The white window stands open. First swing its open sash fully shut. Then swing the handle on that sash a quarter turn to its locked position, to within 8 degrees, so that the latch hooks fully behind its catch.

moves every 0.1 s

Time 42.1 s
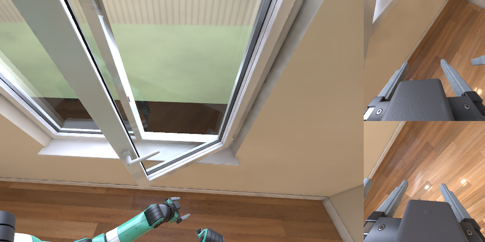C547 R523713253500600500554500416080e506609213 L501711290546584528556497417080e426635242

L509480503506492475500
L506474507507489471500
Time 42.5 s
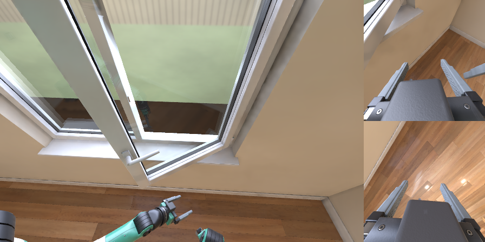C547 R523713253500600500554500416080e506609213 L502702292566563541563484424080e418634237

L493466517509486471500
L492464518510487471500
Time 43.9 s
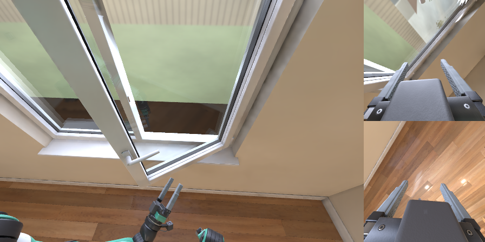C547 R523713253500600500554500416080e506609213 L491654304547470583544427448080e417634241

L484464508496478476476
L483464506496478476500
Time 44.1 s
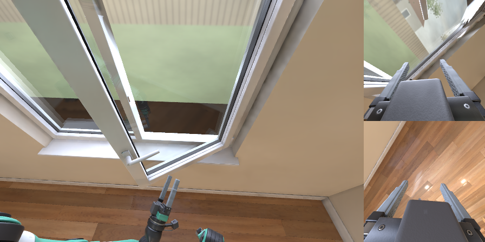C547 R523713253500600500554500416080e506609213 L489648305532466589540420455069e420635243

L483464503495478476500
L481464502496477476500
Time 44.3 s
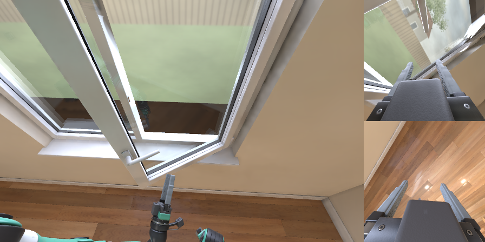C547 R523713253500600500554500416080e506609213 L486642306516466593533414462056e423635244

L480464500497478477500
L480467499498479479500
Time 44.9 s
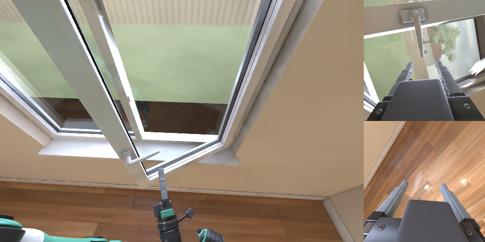C547 R523713253500600500554500416080e506609213 L477629305478471593514405473056e433635244

hold
hold
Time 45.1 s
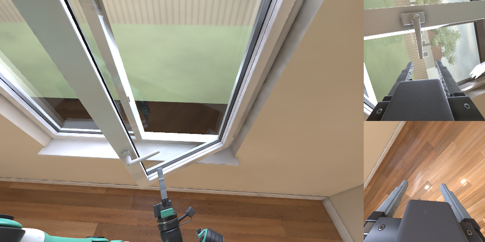C547 R523713253500600500554500416080e506609213 L477629305476471593513404474056e434635244

hold
L495499512500500500500
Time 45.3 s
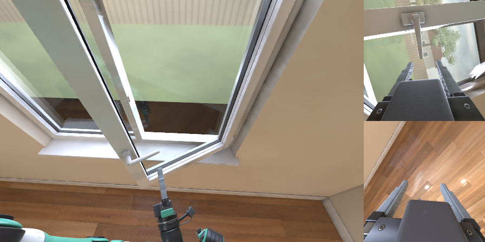C547 R523713253500600500554500416080e506609213 L477629305476471592513405473056e434635244

L489498524
L484496537
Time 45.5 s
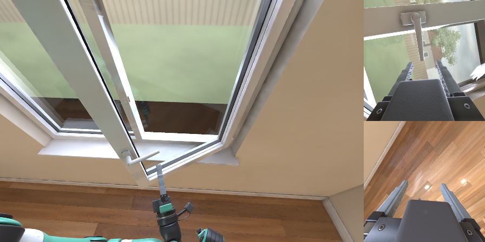C547 R523713253500600500554500416080e506609213 L475628310475471592513404473056e433635244

L483494542
L485492540
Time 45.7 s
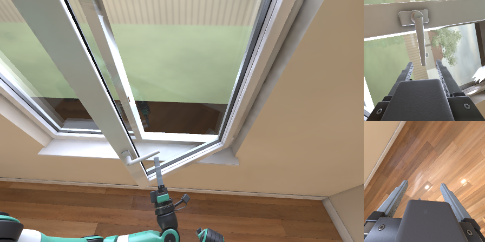C547 R523713253500600500554500416080e506609213 L472627317475471592513405473056e431635245

L489491534
L493493524
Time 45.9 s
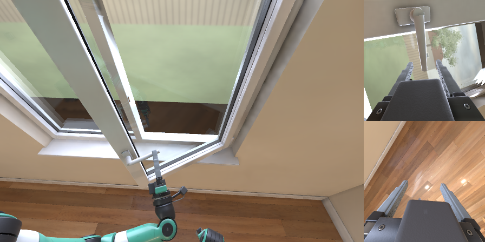C547 R523713253500600500554500416080e506609213 L470625322475471592513405473056e430635245

L496495516
L498498509
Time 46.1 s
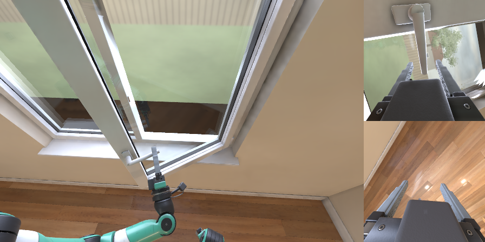C547 R523713253500600500554500416080e506609213 L469625325475471592513405473056e430635245

hold
hold
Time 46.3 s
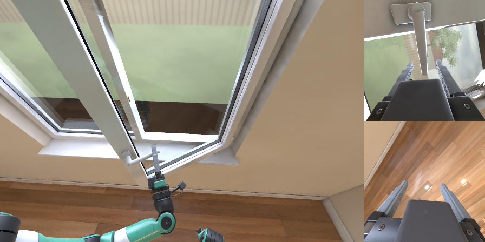C547 R523713253500600500554500416080e506609213 L469625326476471592513405473056e430635245

L500500500500500500460
L500500500500500500460
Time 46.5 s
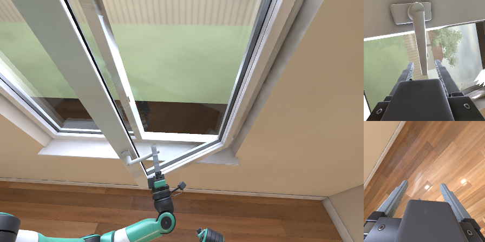C547 R523713253500600500554500416080e506609213 L469625326476471592513405473045e430635245

L500500500500500500460
L500500500500500500462
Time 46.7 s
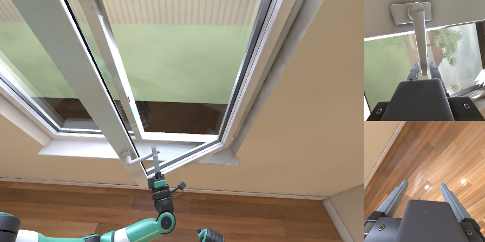C547 R523713253500600500554500416080e506609213 L469625326476471593513404474017e430635245

hold
hold
L499499500
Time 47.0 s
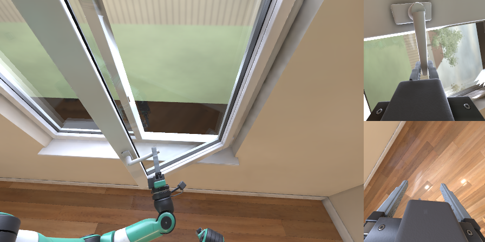C547 R523713253500600500554500416080e506609213 L469625326476471593513404474017e430635245

L497499505500501500500
L493499512500503500500
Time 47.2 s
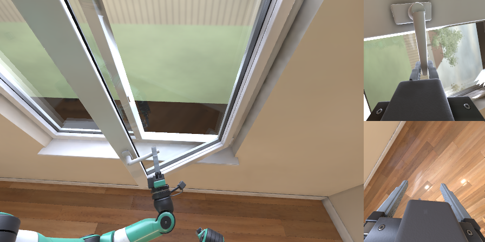C547 R523713253500600500554500416080e506609213 L469625326476471593513404474017e430635245

L487499524500506500500
L483499534500508500500
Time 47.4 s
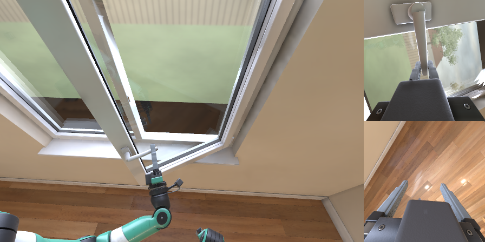C547 R523713253500600500554500416080e506609213 L467625330480471594512404473017e428635244

L479499545500510500500
L478499553500512500500
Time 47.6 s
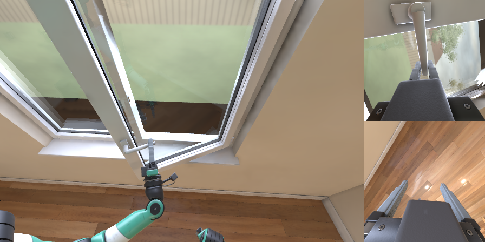C547 R523713253500600500554500416080e506609213 L463625338486471595511405472017e426635242

L478499558500513499500
L480498560500514499500
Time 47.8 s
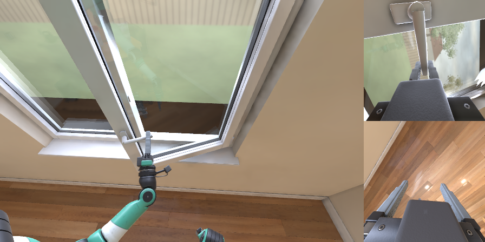C547 R523713253500600500555500416080e506609213 L459625349494471595509405471017e427635241

L482498560500513499500
L485498560500513499500
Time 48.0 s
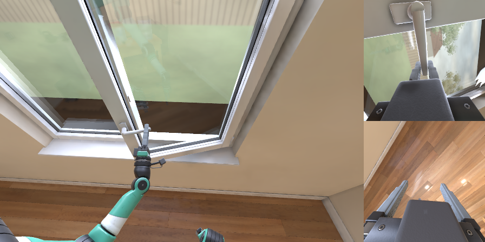C547 R523713253500600500554500416080e506609213 L456625358502471596507405471017e429635244

L487499559500513499500
L489499558500512499500
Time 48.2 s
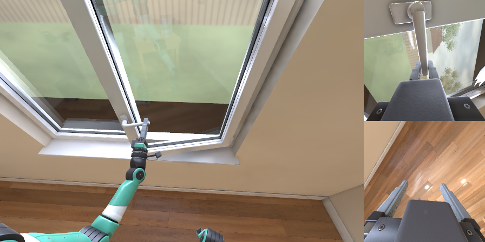C547 R523713253500600500554500416080e506609213 L454625368509470595504405470017e431635250

L491499555499511499500
L493500552499510499500
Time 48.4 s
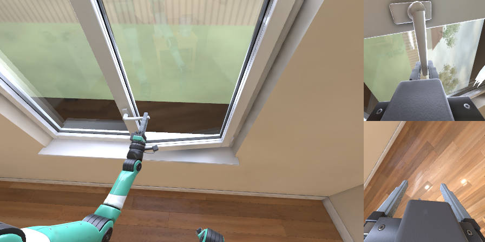C547 R523713253500600500554500416080e506609213 L453625377515471594502405470017e432634258

L496500545499509499500
L497500538499507499500
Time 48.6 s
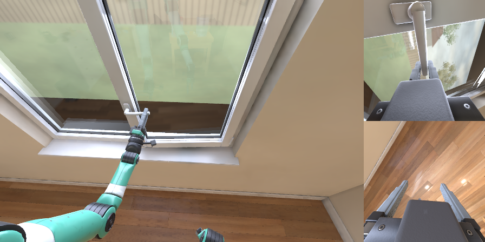C547 R523713253500600500554500416080e506609213 L452625385521471593500405470017e432632266

L498500528499506500500
L499500521499504500500
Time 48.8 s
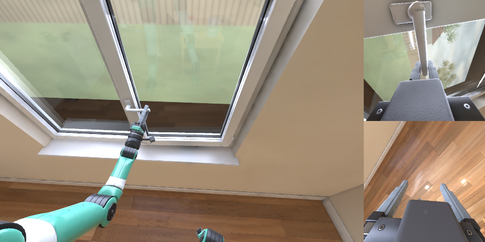C547 R523713253500600500554500416080e506609213 L452625390524471593499405470017e432630272

L499500514500503500500
L499500511
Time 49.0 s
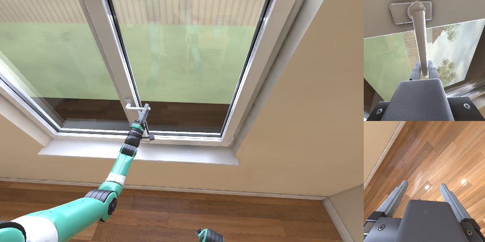C547 R523713253500600500554500416080e506609213 L452625392525471592499405470017e431628275

hold
L499500504
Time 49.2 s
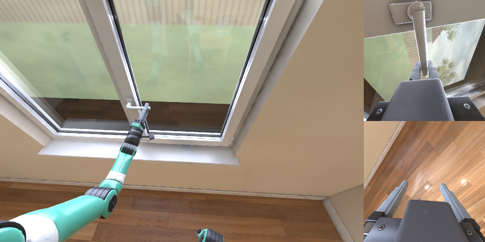C547 R523713253500600500554500416080e506609213 L452625393526471592499405470017e431628277

hold
hold
L499500502500500500500
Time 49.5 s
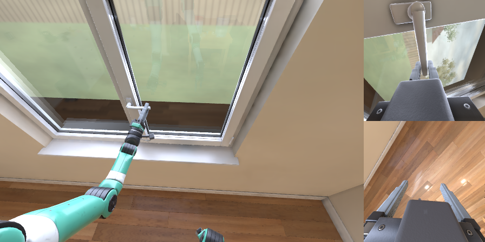C547 R523713253500600500554500416080e506609213 L452625393526471592499405470017e431628277

L500504502500500505500
L500510502500499510500
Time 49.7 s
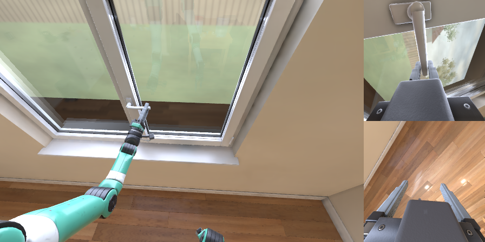C547 R523713253500600500554500416080e506609213 L452625393526471592500405470017e431628277

L499517502500499517500
L498524502500498523500
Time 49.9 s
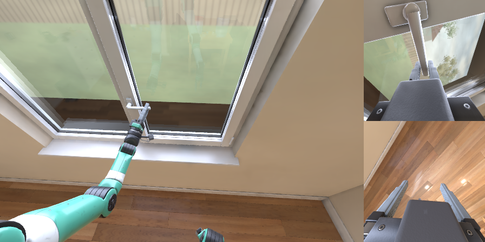C547 R523713253500600500554500416080e506609213 L452625393529471591508406467018e431627278

L496532502499498526500
L494535502499498527500
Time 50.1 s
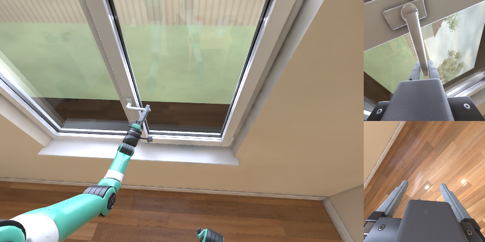C547 R523713253500600500554500416080e506609213 L452629393533474591521408466018e430627278

L492535502498498527500
L490534502498498527500
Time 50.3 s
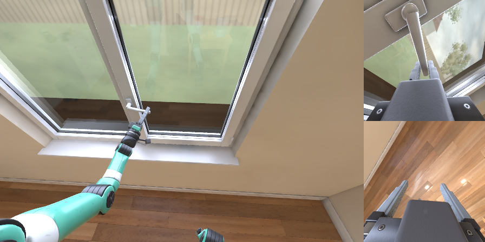C547 R523713253500600500554500416080e506609213 L452633393536478591534413465018e429627279

L487532502498498527500
L485532503499497527500
